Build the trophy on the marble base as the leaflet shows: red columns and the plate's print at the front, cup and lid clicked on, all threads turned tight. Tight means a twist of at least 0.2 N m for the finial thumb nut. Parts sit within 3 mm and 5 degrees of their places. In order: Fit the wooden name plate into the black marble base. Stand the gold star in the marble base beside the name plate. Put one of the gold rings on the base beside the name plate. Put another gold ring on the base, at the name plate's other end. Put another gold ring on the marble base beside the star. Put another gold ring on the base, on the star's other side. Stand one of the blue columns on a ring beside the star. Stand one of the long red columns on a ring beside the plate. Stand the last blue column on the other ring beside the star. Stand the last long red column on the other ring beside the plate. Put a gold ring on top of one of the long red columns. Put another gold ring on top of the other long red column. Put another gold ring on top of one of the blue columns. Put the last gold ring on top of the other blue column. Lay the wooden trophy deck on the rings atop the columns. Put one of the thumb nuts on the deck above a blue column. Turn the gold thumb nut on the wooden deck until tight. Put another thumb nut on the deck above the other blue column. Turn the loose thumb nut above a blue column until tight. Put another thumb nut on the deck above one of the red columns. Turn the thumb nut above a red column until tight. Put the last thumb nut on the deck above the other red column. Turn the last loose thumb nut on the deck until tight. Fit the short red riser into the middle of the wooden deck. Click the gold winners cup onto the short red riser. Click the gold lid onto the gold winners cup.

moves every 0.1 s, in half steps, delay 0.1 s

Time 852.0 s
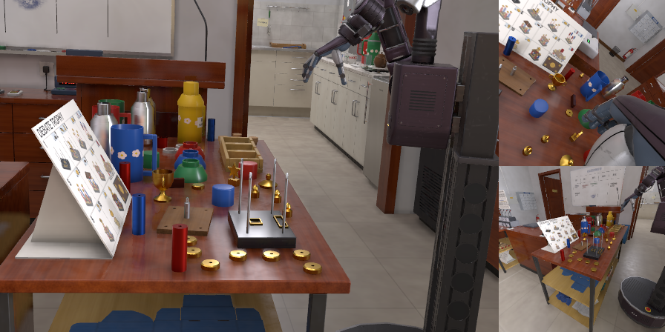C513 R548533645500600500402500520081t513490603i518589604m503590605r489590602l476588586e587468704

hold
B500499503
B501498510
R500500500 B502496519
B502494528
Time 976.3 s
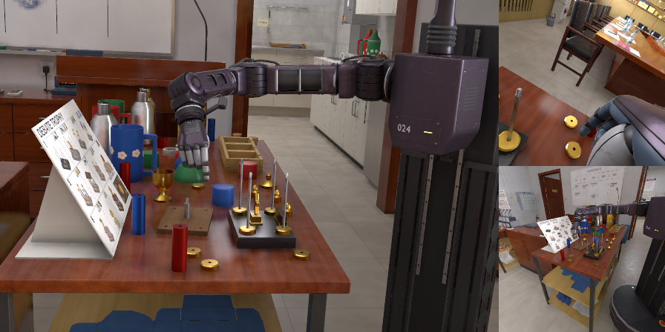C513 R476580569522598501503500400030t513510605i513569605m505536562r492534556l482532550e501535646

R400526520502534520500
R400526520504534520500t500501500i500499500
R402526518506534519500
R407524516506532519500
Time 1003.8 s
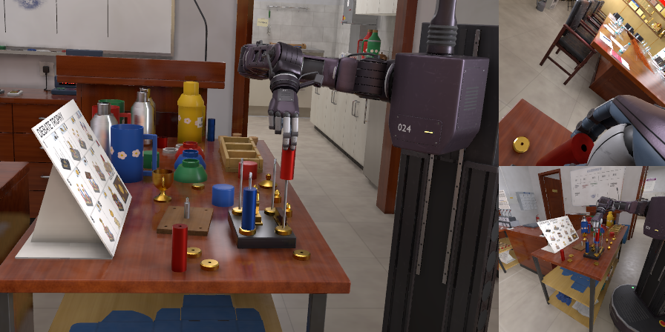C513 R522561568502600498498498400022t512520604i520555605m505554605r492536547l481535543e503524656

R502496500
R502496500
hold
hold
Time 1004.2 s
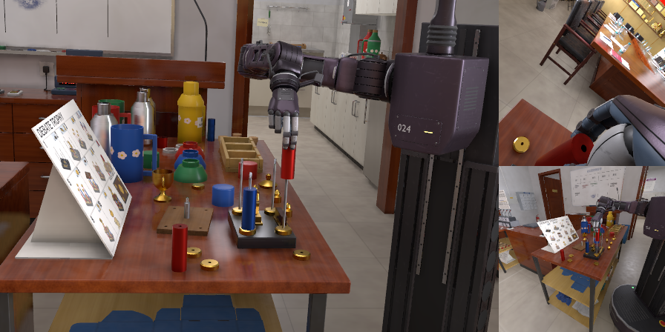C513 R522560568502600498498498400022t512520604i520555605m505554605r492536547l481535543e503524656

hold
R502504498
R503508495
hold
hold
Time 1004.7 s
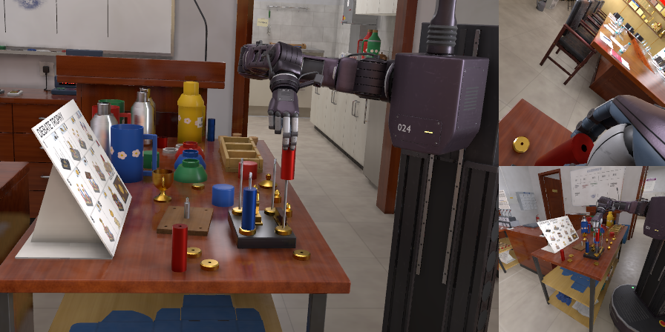C513 R522561568502600498498498400022t512520604i520555605m505554605r492536547l481535543e503524656

hold
R500498500
R500496500
R502496498
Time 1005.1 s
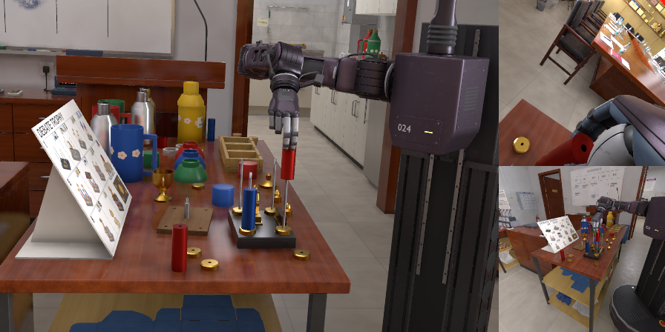C513 R522561568502600498498498400022t512520604i520555605m505554605r492536547l481535543e503524656

hold
hold
R502498500
hold
R502500500
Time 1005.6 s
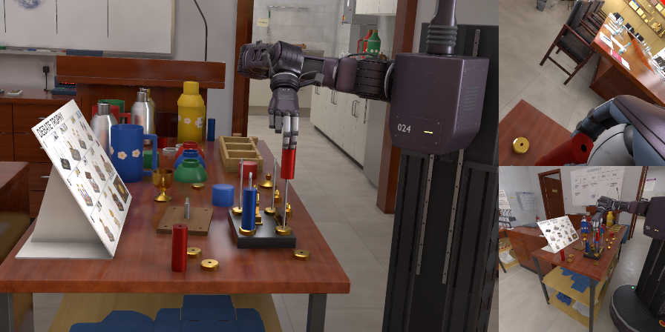C513 R522560568502600498498498400022t512520604i520555605m505554605r492536547l481535543e503524656

R500506502
R501508504
R502504502
hold
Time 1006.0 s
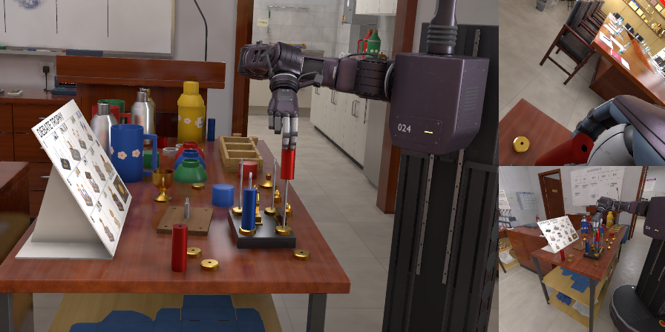C513 R522561568502600498498498400022t512520604i520555605m505554605r492536547l481535543e503524656

hold
hold
R502498500
R502496500
R502496500
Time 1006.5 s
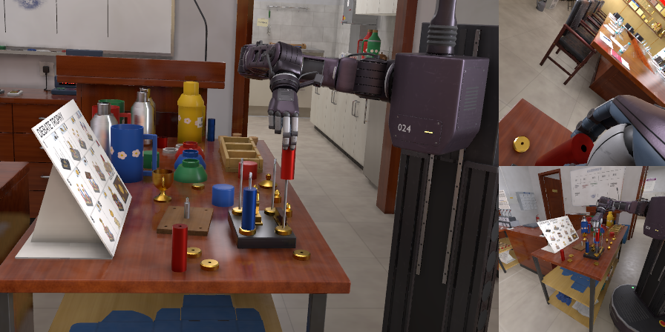C513 R522560568502600498498498400022t512520604i520555605m505554605r492536547l481535543e503524656

hold
hold
hold
R501502496
R499506494
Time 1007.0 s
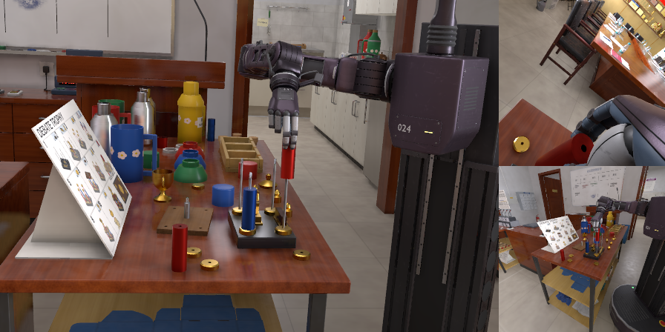C513 R522560568502600498498498400022t512520604i520555605m505554605r492536547l481535543e503524656

R501506496
hold
hold
hold
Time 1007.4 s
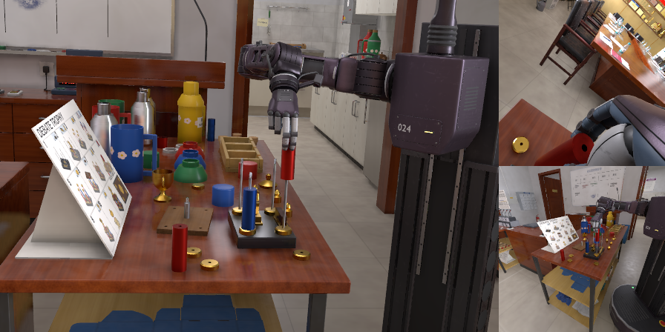C513 R522561568502600498498498400022t512520604i520555605m505554605r492536547l481535543e503524656

R500498500
R500496500
R502496498
hold
hold
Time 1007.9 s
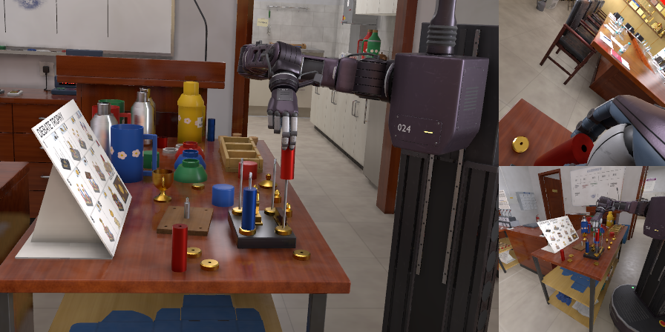C513 R522560568502600498498498400022t512520604i520555605m505554605r492536547l481535543e503524656

R502498500
hold
R502500500
R504506501
R506508501
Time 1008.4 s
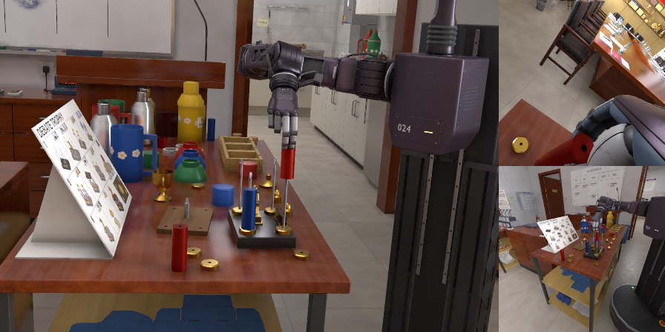C513 R522560568502600498498498400022t512520604i520555605m505554605r492536547l481535543e503524656

hold
hold
hold
R502498500
R502494500
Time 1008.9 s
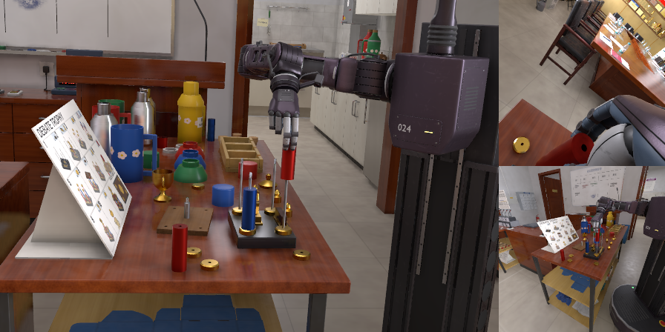C513 R522561568502600498497498400022t512520604i520555605m505554605r492536547l481535543e503524656

hold
hold
hold
R500498498
R497498496
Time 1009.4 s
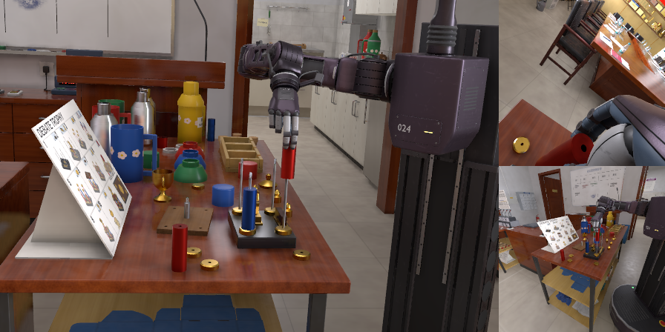C513 R522560568502600498498498400022t512520604i520555605m505554605r492536547l481535543e503524656

R497502496
R500508498t501513497i499492498
R502508498
hold
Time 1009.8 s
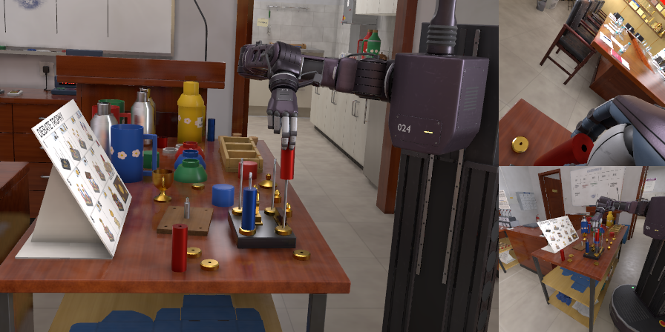C513 R521561567502600498498498400022t512520604i520555605m505554605r492536547l481535543e503524656

hold
hold
R502496500
R502492500
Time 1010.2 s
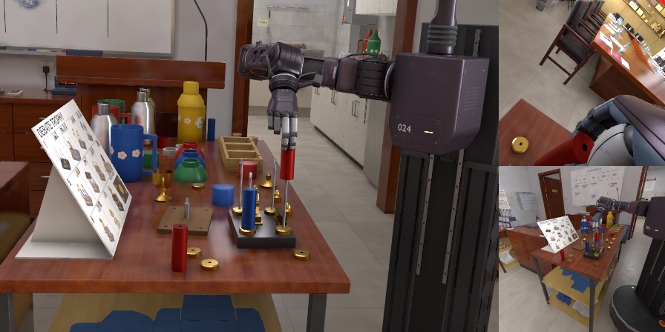C513 R522561567502600498498498400022t512520604i520555605m505554605r492536547l481535543e503524655

R502492502
hold
R504498501
hold
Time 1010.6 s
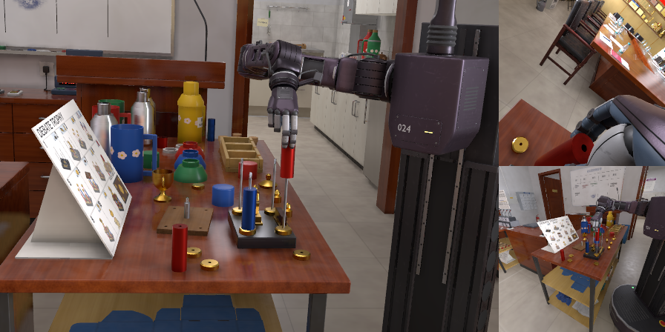C513 R522559568502600498498498400022t512520604i520555605m505554605r492536547l481535543e503524656

hold
hold
R500500500
hold
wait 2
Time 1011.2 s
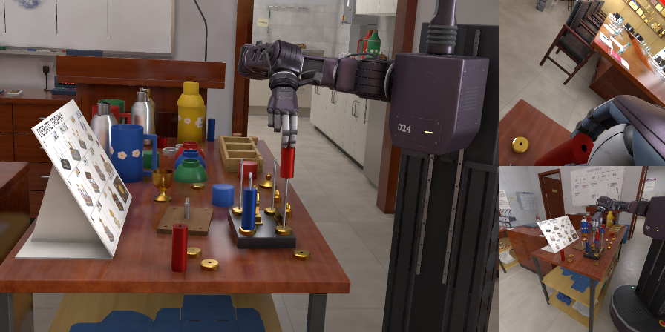C513 R522560568502600498498498400022t512520604i520555605m505554605r492536547l481535543e503524656

R502504500
R502510500
R502508500
hold
hold
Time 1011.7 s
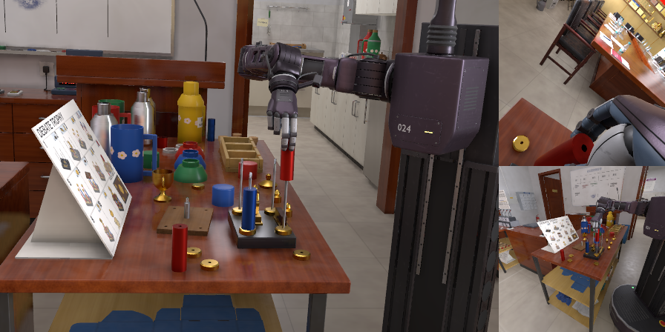C513 R521561568502600498498498400022t512520604i520555605m505554605r492536547l481535543e503525656

R504524499
R504550499
R502562500e501514506
R502560500e500514502
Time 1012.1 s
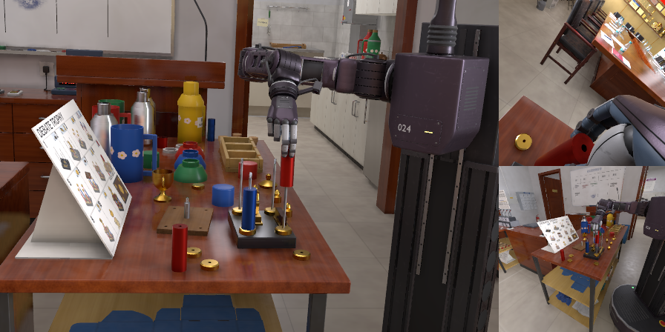C513 R522564568502600498498498400022t512520604i520555605m505554605r492536547l481535543e503527656

R502558500
R502562500
R502558500
R502552502
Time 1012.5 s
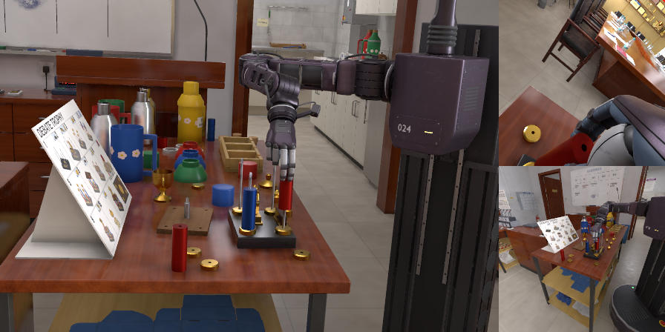C513 R522578568502600498498498400022t512521604i520555605m505554605r492536547l481535543e503530656

R502540502
R500528500t502509498i499493498m500497499
R500514500t501503500i499498500m500499500
Rt500499500i500501500m500501500
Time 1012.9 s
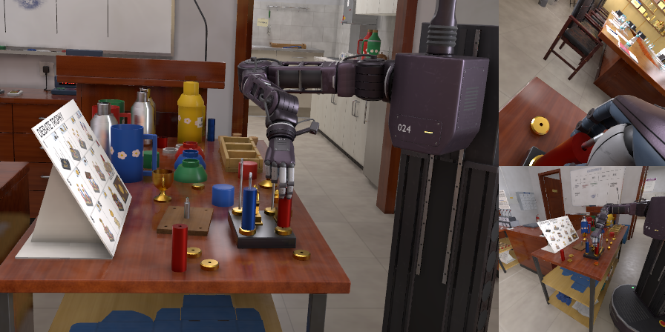C513 R522588568502600498498498400022t512521604i520556606m505555605r492536547l481535543e503534656

Rt499497500i500503500m500503500
Rt499495500i500504500m500505500
Rt500491500i500510500m500511500r500500501l501498502
Rt500494500i500508500m500508500r500498505l501497503
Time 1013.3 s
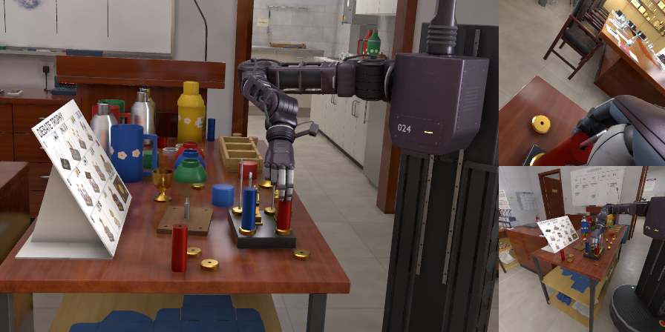C513 R522589568502600498498498400028t512518605i520559606m505558606r492536547l481535543e503534656

Rt501497500i500504500r500499504l500499503
Rl500500502
Rr500500502l500500501
Rl500500501
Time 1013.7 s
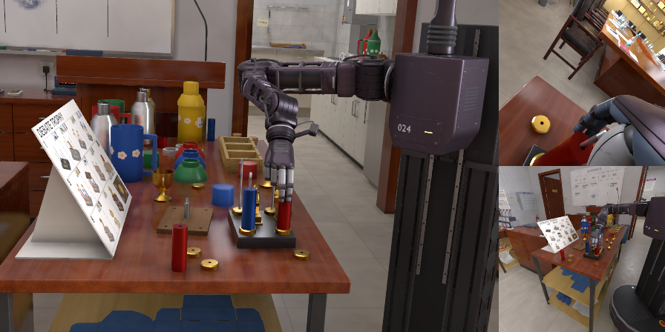C513 R522589568502600498498498400042t513512605i520566606m505566606r492534552l482533547e503534656

Rr500500502l500500501
Rr500500502l500500501
Rl500500501
Rl500500501
Rr500500501l500500501
R502484500l501499502
R502456500
R502434500
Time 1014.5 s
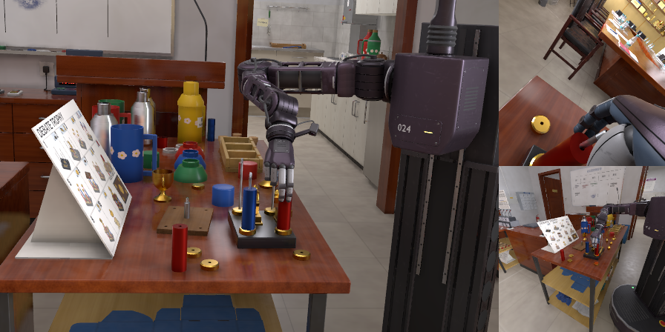C513 R522588568502600498498498400041t513512605i520566606m505566606r492534555l482533549e503534656

R504426499
R504442499
R502472500
hold
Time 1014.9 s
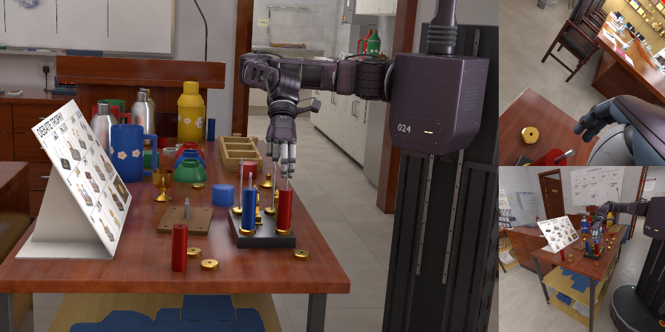C513 R522574568502600498498498400041t513512605i520566606m505566606r492534555l482532550e503529657

hold
R502500498
R502498498
R502490498e500486502
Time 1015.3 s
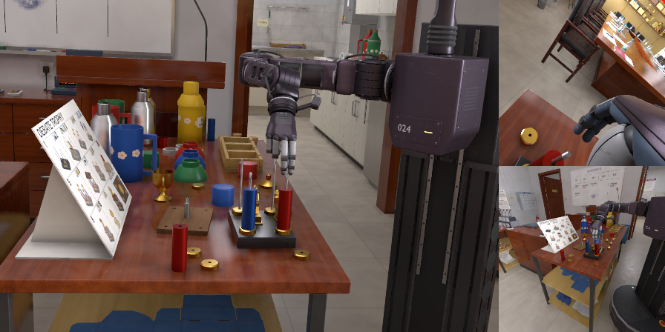C513 R522573568502600498498498400041t513512605i520566606m505566606r492534555l482532550e503529657

R502474500e502468500
R502460500e500458502
R502448500e500454502
R502444500e500452502
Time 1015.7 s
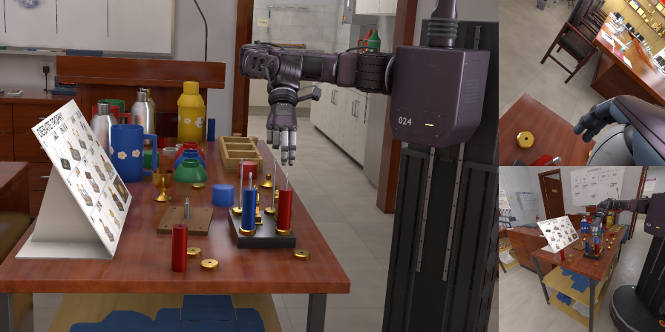C513 R522567568502600498498498400041t513512605i520566606m505566606r492534555l482532550e503524657

R502448500e500452502
R502454500e500454502
R502464500e500456500
R504478499e500470502
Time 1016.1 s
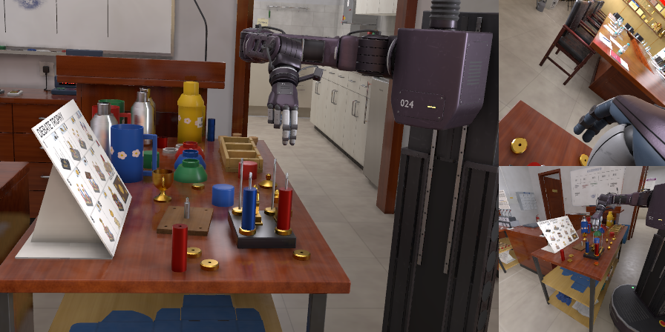C513 R522556568502600498498498400041t513512605i520566606m505566606r492534555l482532550e503513657

hold
R502500500
hold
hold
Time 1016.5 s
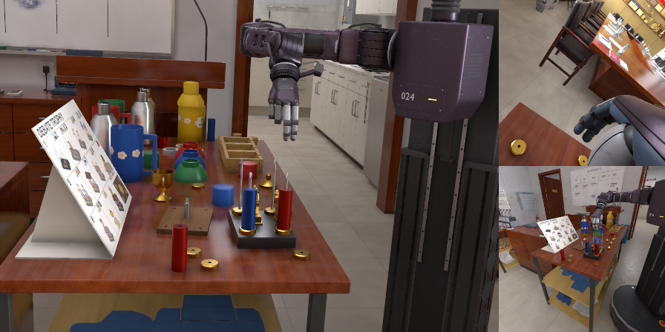C513 R522555568502600498498498400041t513512605i520566606m505566606r492534555l482532550e503510657

R502498498
B500499499
B497495496
B492487491
B487477486
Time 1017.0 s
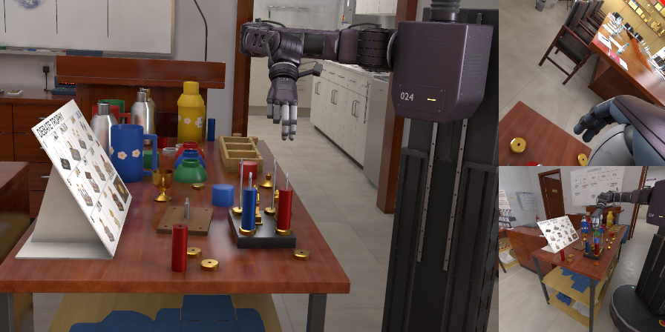C513 R521555570502600498497498400041t513512605i520566606m505566606r492534555l482532550e503510658

B482468480
B477461474
B473455470
B471451468
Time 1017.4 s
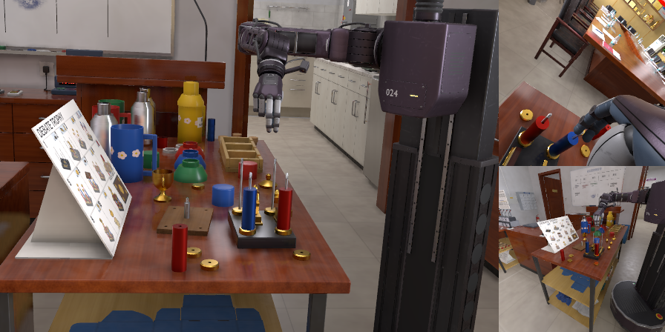C513 R514555590502600498491498400041t513512605i520566606m505566606r492534555l482532550e502510680

B469447465
B467444463
B466444462
B466444462
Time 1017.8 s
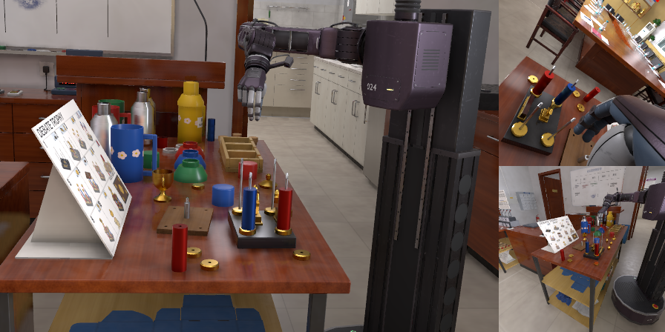C513 R505555627501600498481498402041t513512605i520566606m505566606r492534555l482532550e502510717

B468447465
B470451467
B474456471
B478463475
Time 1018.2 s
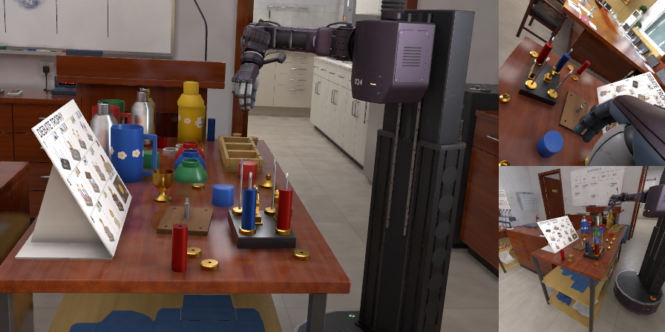C513 R499555671501600497469498405041t513512605i520566606m505566606r492534555l482532550e507509756

B482470480
B487478485
B492486491
hold
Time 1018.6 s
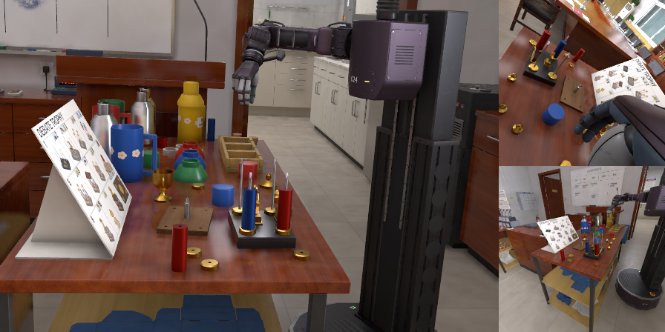C513 R499554691501600497463498407041t513512605i520566606m505566606r492534555l482532550e511509779

hold
R498502502500504500500 B500500500
R497514545500522498500
R494524591499544496500
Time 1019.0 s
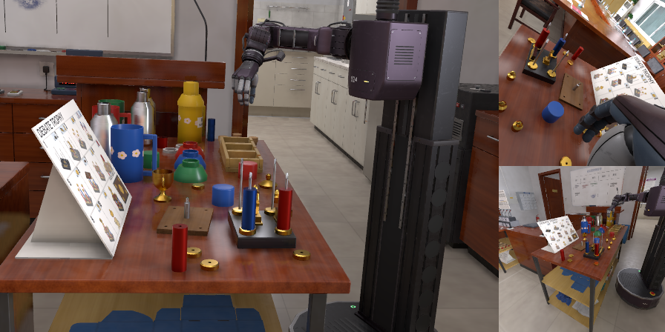C513 R498555692501600497461498408041t513512605i520566606m505566606r492534555l482532550e512510781

R496530611497554496500
R495530609497556496500m500501500
R493532607497558495500
R493532607497556495500i500501500
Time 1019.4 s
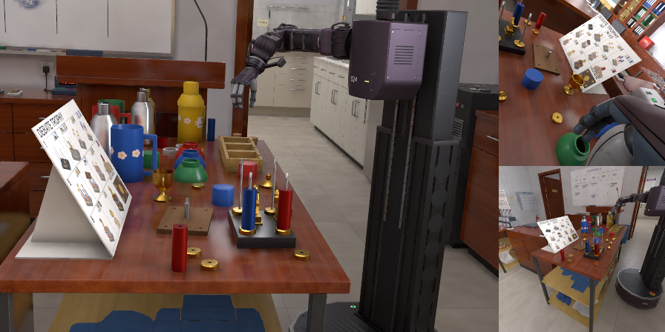C513 R497561716503600494429498430042t513512605i520566606m505567606r492534555l482532550e529512797

R491532610497556496500
R491530610497556496500
R491528608497556496500
R491528608495556497500t500499500
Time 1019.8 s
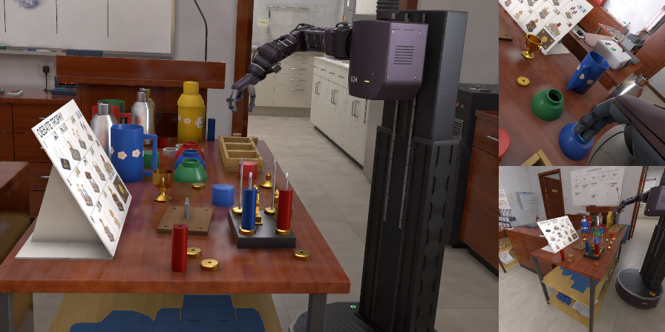C513 R495567736503600490408499460042t513512605i520567606m505567606r492534555l482532550e548510807

R489528608494556499500
R489526610494556499500
R489524608492554500500
R487522611492554502500
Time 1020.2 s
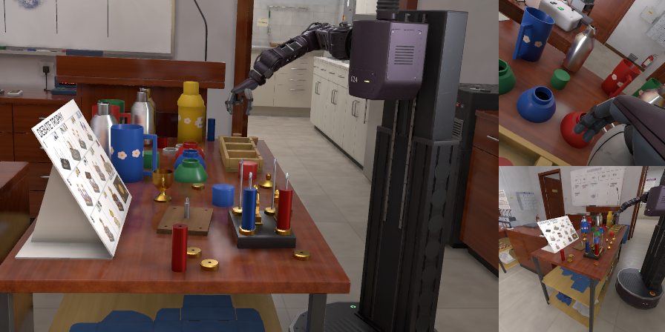C513 R492574762499599484400500505043t513511605i520567606m505567606r492534555l482532550e562508811

R485520611492554502500
R485520609491552504500
R485520609491552506500
R485516609491554506500e532554498
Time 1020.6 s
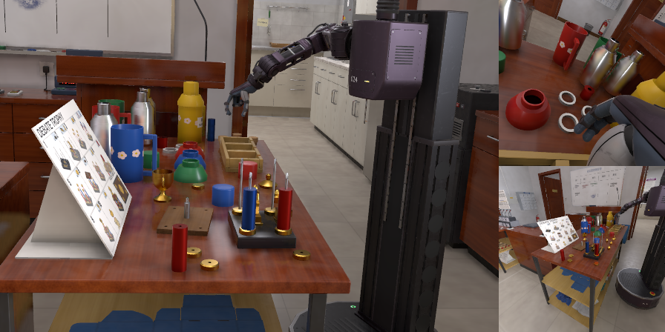C513 R488578786490597479410500543043t513511605i520567606m505567606r492534555l482532550e570509812

R483514609491554508500e526558499
R483514609490552510500e510538498
R483514609492552512500e498522498
R480512606492552512500e485528497
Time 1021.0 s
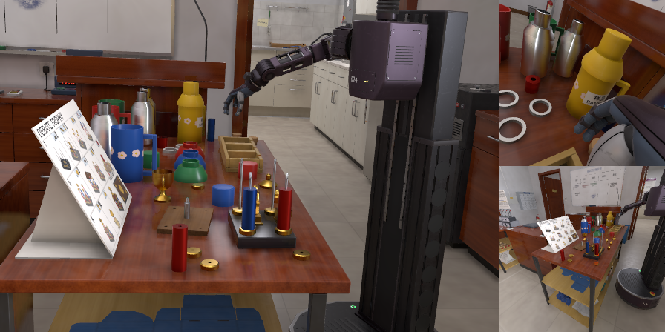C513 R485581807477595477429500571043t513511605i520567606m505567606r492534555l482532550e574517812

R479510608494552513500
R479510608494552513500
R476512603496550513500
R468512594499548515500
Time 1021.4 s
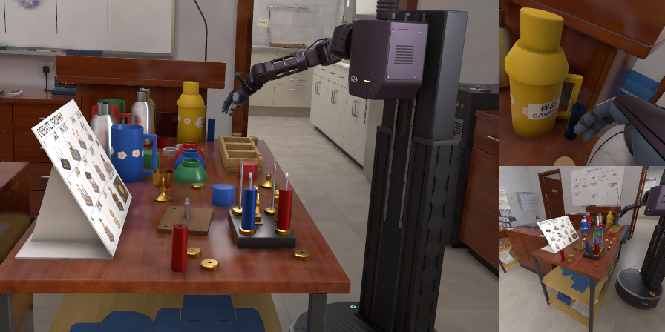C513 R479585834460590484465501594043t513511605i520567606m505567606r492534555l482532550e570522811

R456512574500542512500
R448510555500536510500
R452504536501526506500
R460498524503518505500e413460481
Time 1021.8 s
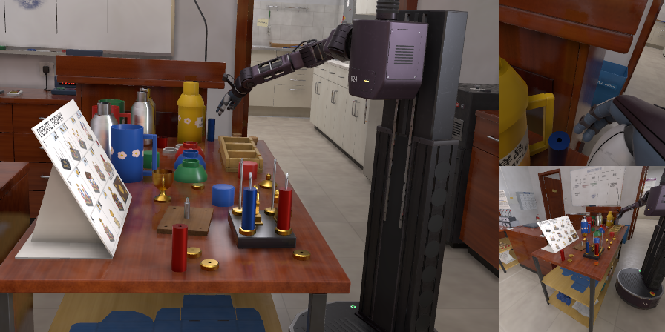C513 R470588849450586496493501600043t513511605i520567606m505567606r492534555l482532550e556524808

R465498517503516504500
R471502508500512502500
hold
hold
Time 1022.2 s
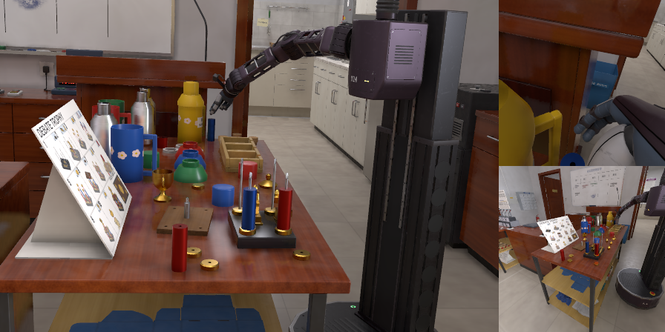C513 R463588853448585501502500600043t513511605i520567606m505567606r492534555l482532550e539517803

hold
hold
R501498496
R502512498
